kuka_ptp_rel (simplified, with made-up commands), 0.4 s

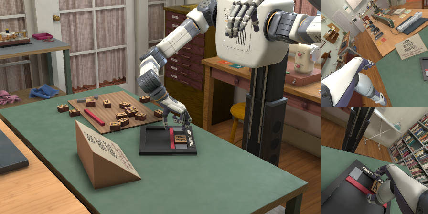R joints 54 12 -66 74 89 -95 -91, 455 17 60, 0 0 -100, -84 54 0, 51, tips 15 14 125, 24 80 125, 6 80 126, -10 40 66, -21 39 59. L joints 115 70 -72 108 88 -98 37, 478 347 500, 0 0 -100, -100 0 0, 96, tips 15 12 123, 21 -106 124, 4 -106 125, -13 -107 122, -28 -104 102. Torso joints 799. Base. Camera 1408 1172 744, -56 -74 -37, -80 60 1

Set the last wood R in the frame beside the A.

R: PTP_REL {A1 0.78, A2 10.27, A3 -0.13, A4 4.65, A5 3.53, A6 -6.32, A7 -11.20}
R: GRIP(51.5)
L: PTP_REL {A1 -0.04, A2 0.11, A3 0.00, A4 -0.02, A5 0.01, A6 0.06, A7 -0.10}
